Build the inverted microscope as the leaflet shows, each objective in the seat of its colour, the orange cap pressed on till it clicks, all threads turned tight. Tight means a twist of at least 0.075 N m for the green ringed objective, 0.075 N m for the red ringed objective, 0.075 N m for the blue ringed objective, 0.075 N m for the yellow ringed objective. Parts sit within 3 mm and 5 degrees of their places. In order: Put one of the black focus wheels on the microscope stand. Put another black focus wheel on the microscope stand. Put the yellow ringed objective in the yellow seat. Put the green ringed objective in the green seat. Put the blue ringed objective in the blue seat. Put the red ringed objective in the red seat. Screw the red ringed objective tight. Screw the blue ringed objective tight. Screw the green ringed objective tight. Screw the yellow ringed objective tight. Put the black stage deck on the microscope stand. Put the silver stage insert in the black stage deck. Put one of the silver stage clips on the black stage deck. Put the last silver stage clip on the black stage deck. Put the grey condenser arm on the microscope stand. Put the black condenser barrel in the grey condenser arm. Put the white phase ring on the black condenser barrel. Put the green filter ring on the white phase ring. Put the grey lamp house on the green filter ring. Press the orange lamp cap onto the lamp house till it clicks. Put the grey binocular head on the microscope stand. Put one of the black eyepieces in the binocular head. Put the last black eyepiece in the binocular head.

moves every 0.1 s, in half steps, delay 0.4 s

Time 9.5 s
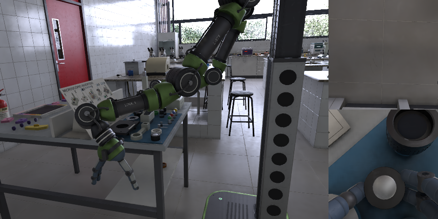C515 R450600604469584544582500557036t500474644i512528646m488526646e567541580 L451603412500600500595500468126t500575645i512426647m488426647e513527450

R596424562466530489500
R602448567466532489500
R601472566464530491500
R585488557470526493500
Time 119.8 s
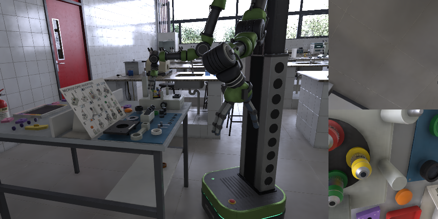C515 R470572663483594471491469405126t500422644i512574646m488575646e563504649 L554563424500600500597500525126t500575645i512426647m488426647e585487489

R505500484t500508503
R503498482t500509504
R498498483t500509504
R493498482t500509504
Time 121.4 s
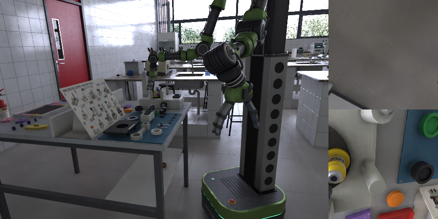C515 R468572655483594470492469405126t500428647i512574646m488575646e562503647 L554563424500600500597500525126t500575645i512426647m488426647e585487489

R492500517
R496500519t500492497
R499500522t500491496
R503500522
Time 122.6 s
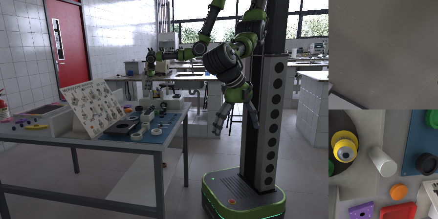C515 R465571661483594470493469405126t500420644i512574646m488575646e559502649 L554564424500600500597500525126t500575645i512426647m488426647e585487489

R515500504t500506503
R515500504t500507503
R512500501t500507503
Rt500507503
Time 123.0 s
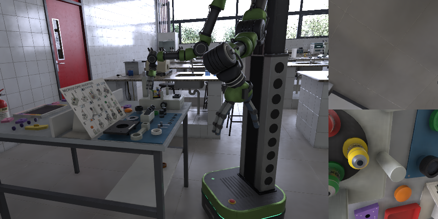C515 R467572663483594471492469405126t500418642i512574646m488575646e560503649 L554563424500600500597500525126t500575645i512426647m488426647e585487489

Rt500507503
hold
Rt500507503
R503500500t500508503
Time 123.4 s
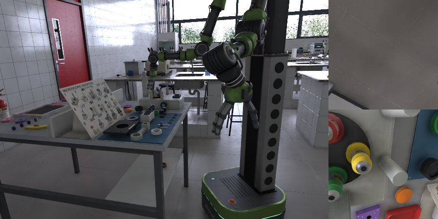C515 R469572663483594471492469405126t500422644i512574646m488575646e562503649 L554563424500600500597500525126t500575645i512426647m488426647e585487489

R505496506t500508504
R506492515t500508504
R506476512t500508503
R504462508t500506502
R502452504
R504452498t500502501
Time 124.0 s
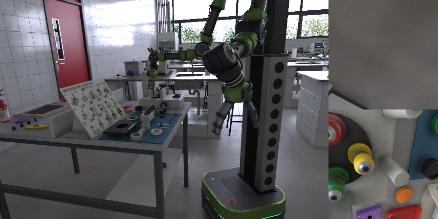C515 R469571664483594471492469405126t500425646i512574646m488575646e562504649 L554563424500600500597500525126t500575645i512426647m488426647e585487489

R514464481t500496499
R527478460t500495498
R536492449t500495498
R536500449
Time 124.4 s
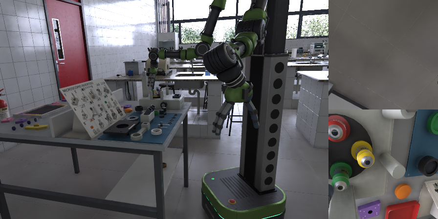C515 R470565665483594471492469405126t500431648i512574646m488575646e563504649 L554563424500600500597500525126t500575645i512426647m488426647e585487489

R526502462
R517502478
hold
hold
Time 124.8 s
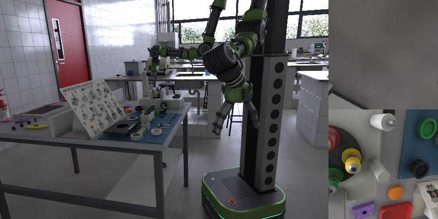C515 R474562658483594471492469405126t500426646i512574646m488575646e568505647 L554563424500600500597500525126t500575645i512426647m488426647e585487489

hold
hold
hold
R502512501
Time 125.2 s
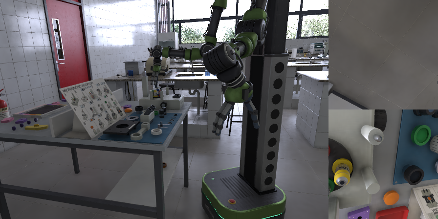C515 R476563655483594471492469405126t500425646i512574646m488575646e570506646 L554564424500600500597500525126t500575645i512426647m488426647e585487489

R500524503
R500536503
R500540503
R504536498
R506530495
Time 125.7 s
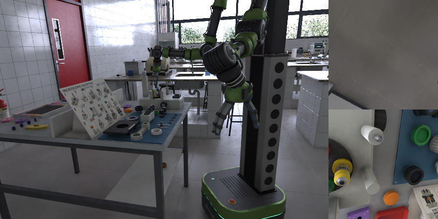C515 R476564655483594471492469405126t500425646i512574646m488575646e570506646 L554563424500600500597500525126t500575645i512426647m488426647e585487489

R511518486
R513508480
R510502473
R509500472
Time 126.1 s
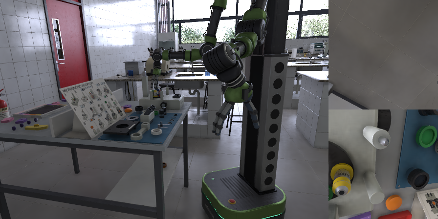C515 R476570655483594470492469405126t500425646i512574646m488575646e570506646 L554563424500600500597500525126t500575645i512426647m488426647e585487489

R504500471
R499500472t500505502
R489498474t500507503
R480498477t500509503
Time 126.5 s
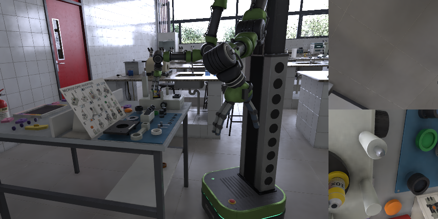C515 R477572651483594471492469405126t500422644i512574646m488575646e572506645 L554563424500600500597500525126t500575645i512426647m488426647e585487489

R472498484t500510504
R466498492t500508503
R462498504
R470500513
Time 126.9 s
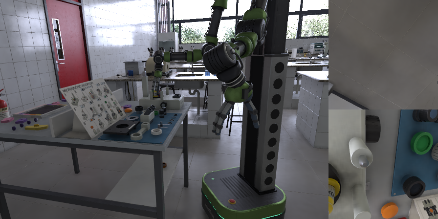C515 R478572647484594471490469405126t500420643i512574646m488575646e571506645 L554563424500600500597500525126t500575645i512426647m488426647e585487489

R482498521t500497499
R489496524t500495498
R500496527t500493498
R506498529t500492497
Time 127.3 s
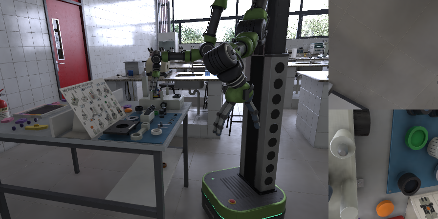C515 R473572645484594471491469405126t500430647i512574646m488575646e566505645 L554564424500600500597500526126t500575645i512426647m488426647e585487489

R514500528t500490496
R521500528t500487495
R532500521t500487494
R538500513t500489495
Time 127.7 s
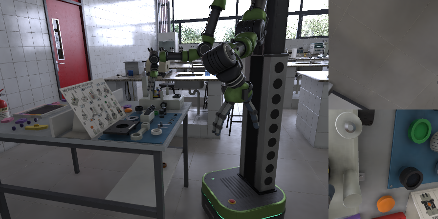C515 R470571648483594470493468405125t500432648i512574646m488575646e565504645 L554564424500600500597500526126t500575645i512426647m488426647e585487489

R537500501
R529498492t500499500
R522500484t500505502
R513500480t500507503
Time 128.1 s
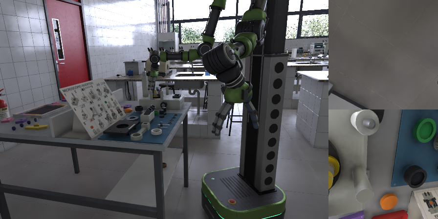C515 R473572652483594470493469405126t500420643i512574646m488575646e568505646 L554564424500600500597500525126t500575645i512426647m488426647e585488489

R507502478t500507503
R499500474t500507503
R491500476t500509504
R482498477t500510505
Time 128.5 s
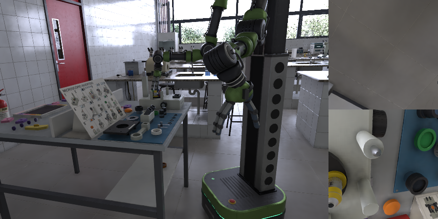C515 R477571651483594471492469405126t500419643i512574646m488575646e572506645 L554563424500600500597500525126t500575645i512426647m488426647e585487489

R473498482t500511505
R466498492t500510504
R460498503t500508503
R470502513t500501500
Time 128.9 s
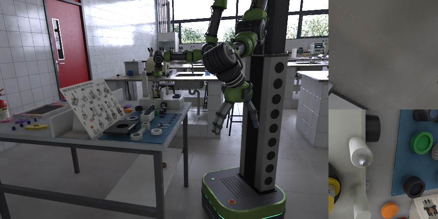C515 R478572648484594471490470405126t500420643i512574646m488575646e571506645 L554563425500600500597500525126t500575645i512426647m488426647e585487489

R482500521t500496498
R492498524t500494498
R500496527t500494498
R506498529t500492497
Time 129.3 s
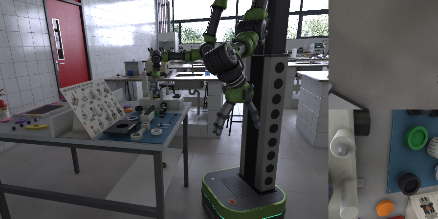C515 R473572645484594471491469405126t500431648i512574646m488575646e566505644 L554564424500600500597500526126t500575645i512426647m488426647e585487489

R513498530t500490496
R521500528t500487495
R532500521t500485494
R538500513t500487494
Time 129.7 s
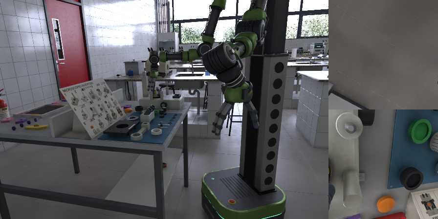C515 R470571648483594470493468405124t500433648i512574646m488575646e565504645 L554564424500600500597500526126t500575645i512426647m488426647e585487489

R539500502
R529498492t500498499
R520500483t500505502
R513500480t500507503
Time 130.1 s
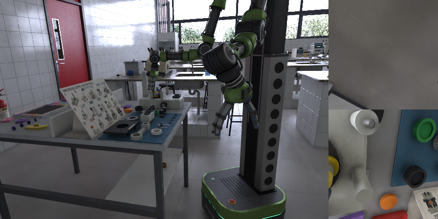C515 R472572652483594470494469405126t500421644i512574646m488575646e568505646 L553564424500600500597500525126t500575645i512426647m488426647e585488489

R505502476t500507503
R501500476t500507503
R491500476t500509504
R482498477t500510505
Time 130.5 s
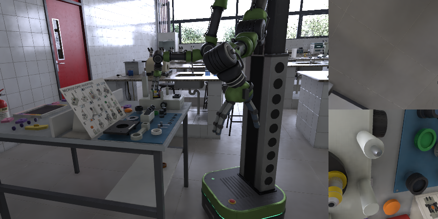C515 R477571651483594471492469405126t500419642i512574646m488575646e571506645 L554563424500600500597500525126t500575645i512426647m488426647e585487489

R473498482t500511505
R466498489t500511505
R462498501t500509504
R465500514
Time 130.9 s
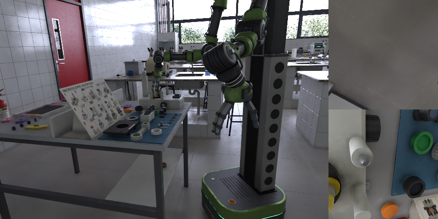C515 R478572648484594471490470405126t500419642i512574646m488575646e571506645 L554563425500600500597500525126t500575645i512426647m488426647e585487489

R479500522t500497499
R489498524t500494498
R501498526
R505498526t500493497
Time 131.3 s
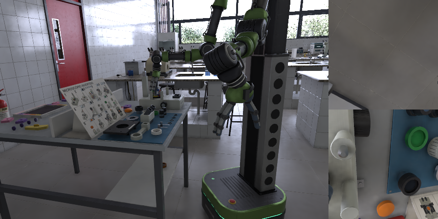C515 R473572645484594471490469405126t500431648i512574646m488575646e566505644 L554564424500600500597500526126t500575645i512426647m488426647e585487489

R508498523t500491496
R507500518t500489495
Rt500487494
Rt500489495
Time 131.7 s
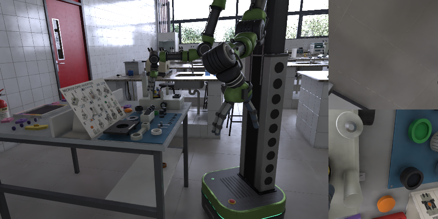C515 R470572648483594470492468405125t500432649i512574646m488575646e565504645 L554564424500600500597500526126t500575645i512426647m488426647e585487489

Rt500492496
hold
R504498501t500499499
R505500504t500502501
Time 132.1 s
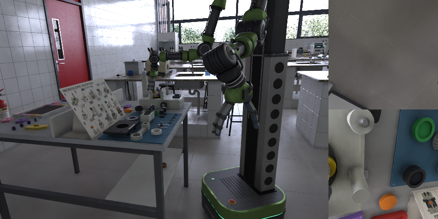C515 R470571651483594470493469405126t500424645i512574646m488575646e565505646 L554564424500600500597500525126t500575645i512426647m488426647e585487489

R508500506t500503502
R513500510t500505503
R516498509t500505503
R520500507t500506503
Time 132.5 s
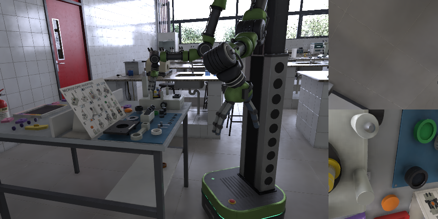C515 R471572651483594470492469405126t500418642i512574646m488575646e565505646 L554563424500600500597500525126t500575645i512426647m488426647e585487489

R519500504
R520500500t500506502
R517500498t500506503
R516500495t500507503
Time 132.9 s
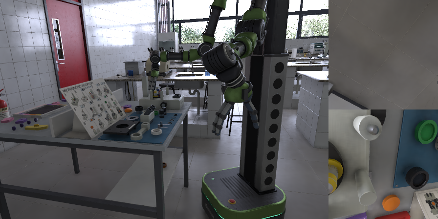C515 R472571652483594471492469405126t500421644i512574646m488575646e567505646 L554563424500600500597500525126t500575645i512426647m488426647e585487489

R516500492
R516500489t500508503
R512498487t500509503
R509498484
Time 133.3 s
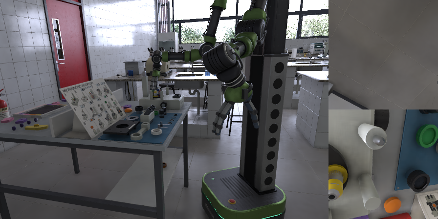C515 R475572653483594471492469405126t500422644i512574646m488575646e569506646 L554563424500600500597500525126t500575645i512426647m488426647e585487489

R506498482t500509503
R502498481t500509504
R499498482
R493498482t500508504
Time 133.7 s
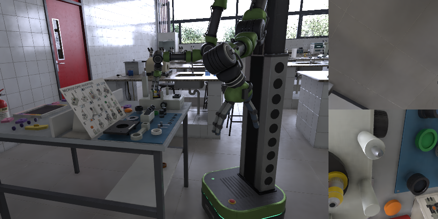C515 R478572652483594471491469405126t500423644i512574646m488575646e572506645 L554563424500600500597500525126t500575645i512426647m488426647e585487489

R489498484
R488498486
R486498489t500503501
R483498490t500503501
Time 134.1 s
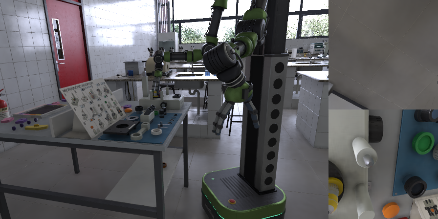C515 R479572649484594471490469405126t500427646i512574646m488575646e572506645 L554563424500600500597500525126t500575645i512426647m488426647e585487489

R479498492
R500500503500500500500
R502500504
hold
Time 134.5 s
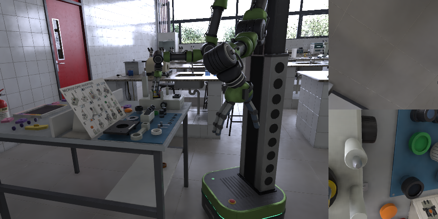C515 R478572647484594471489470405126t500426646i512574646m488575646e571506645 L554563424500600500597500525126t500575645i512426647m488426647e585487489

Rt500498499
Rt500496498
Rt500495498
Rt500498498i500497500m500498500
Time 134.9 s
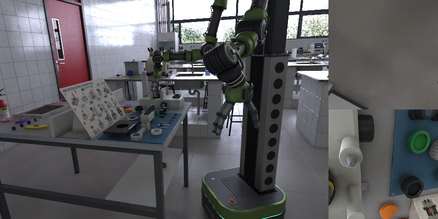C515 R477572646485595472488470405126t500429648i512574646m488575646e570506644 L554564424500600500597500526126t500575645i512426647m488426647e585487489

R503498500t500507499i500489500m500489500
R502496497499498502500t500510499i500487500m500488500
R505486494499496502500t500511500i500488500m500489500
R507474490499496504500t500511500i500488500m500489500
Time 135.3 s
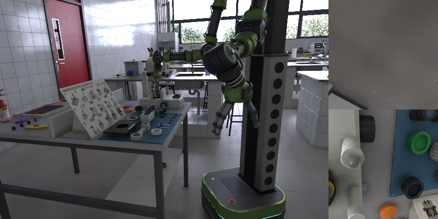C515 R478572646484595471489470405126t500427646i512574646m488575646e571506645 L554563424500600500597500525126t500575645i512426647m488426647e585487489

R508460493500496503500t500511500i500488500m500489500
R507450498502494501500t500511500i500488500m500489500
R501452506503490500500t500511500i500488500m500489500
R498462513507482498500t500511500i500488500m500489500
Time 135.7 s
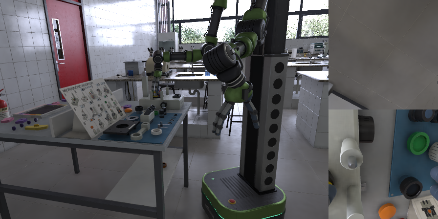C515 R478571646484594471491469405106t500437646i512560647m488561647e572506644 L554564424500600500597500525126t500575645i512426647m488426647e585487489

R496474519511478496500t500511500i500488500m500489500
R496482522514474495500t500511500i500488500m500488500
R496490525515472496500t500511500i500488500m500488500
R496494525514472498500t500512500i500488500m500488500
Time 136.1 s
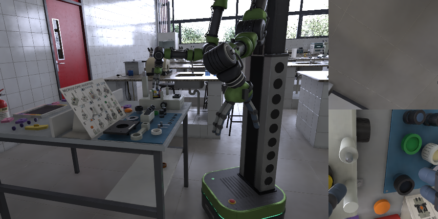C515 R479564645484595471495470405080t500450646i512546647m488548647e573506644 L554564424500600500597500525126t500575645i512426647m488426647e585487489

R496496525514472498500t500512500i500488500m500488500
R495496526514472498500t500513500i500489500m500488500
R495498526514472498500t500506500i500495500m500494500
R495500526514472501500t500506500i500496500m500494500
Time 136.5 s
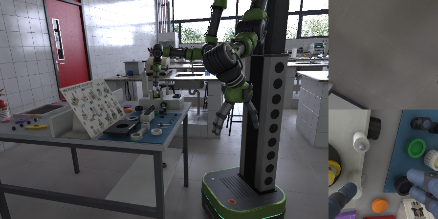C515 R478561649491597477508477403053t500463646i512533647m488535647e571506644 L554563424500600500597500525126t500575645i512426647m488426647e585487489

R496500525514472501500t500503499m500497499
R498502526514472501500t500502500i500499500m500498500
R498502526514474501500t500504499i500498499m500497499
R498506526513474502500t500501500i500499500m500499500
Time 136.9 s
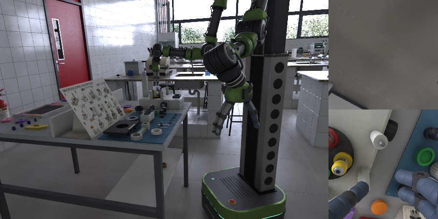C515 R477561653495598483523485404030t500475646i512522647m488524647e571506644 L554564424500600500597500525126t500575645i512426647m488426647e585487489

R498506526513474502500m500499500
R499508524513474502500
R499510524514474505500
R499512522514476505500
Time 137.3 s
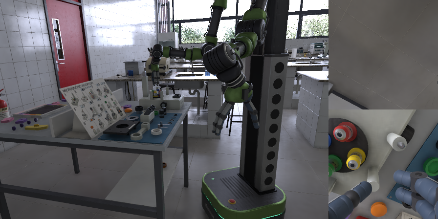C515 R476561657497600491538493408024t500479645i512520646m488521646e572506645 L554563424500600500597500525126t500575645i512426647m488426647e585487489

R500512523512476504500
R502514521512476504500
R503516520511476506500
R501518518511478506500
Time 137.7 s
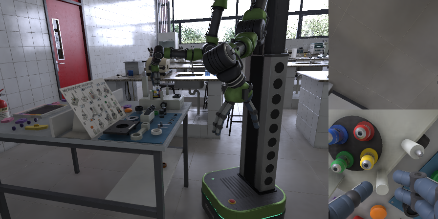C515 R476563661496600498551500414024t500479645i512520647m488520646e574506645 L554564424500600500597500525126t500575645i512426647m488426647e585487489

R502518517510478507500
R503520512510480507500
R504522511510480507500
R504522508510482507500
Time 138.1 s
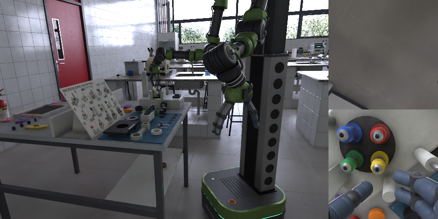C515 R476565664494600504562507422024t500479645i512520647m488520646e577507645 L554564424500600500597500525126t500575645i512426647m488426647e585487489

R504520508509486504500
R504516505505488504500
hold
R502504504502496501500
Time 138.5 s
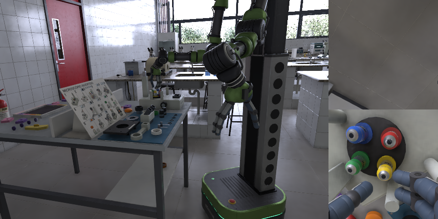C515 R476568666489599508571513430024t500479645i512520647m488520646e581507645 L554563424500600500597500525126t500575645i512426647m488426647e585487489

hold
hold
hold
R500510500
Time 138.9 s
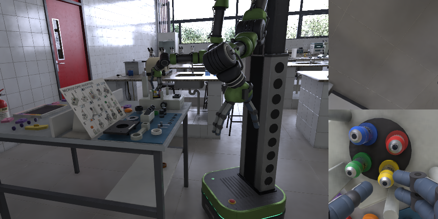C515 R476571667487599511574517435024t500479645i512520647m488520646e582507645 L554563424500600500597500525126t500575645i512426647m488426647e585487489

R500520500
R500530500
R502530501
R500522503
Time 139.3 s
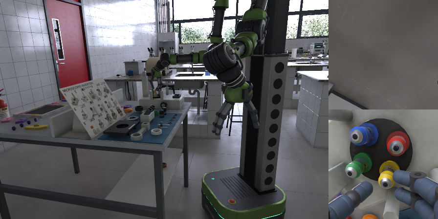C515 R476571667487599511575517436024t500479645i512520647m488520646e582507645 L554563424500600500597500525126t500575645i512426647m488426647e585487489

hold
hold
R502502501
hold
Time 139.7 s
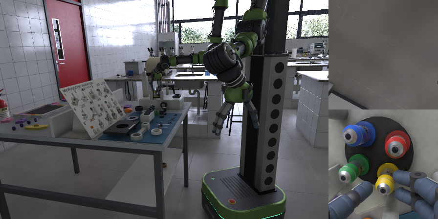C515 R476576667487599511575517436024t500479645i512520647m488520646e581507645 L554564424500600500597500525126t500575645i512426647m488426647e585487489

R502500501
Rt500505500i500495500m500495500
R502500501499502502500
Rt500505500i500495500m500495500
R502500501t500499500i500495500m500495500
R502500501500506500500t500499500i500498500m500495500
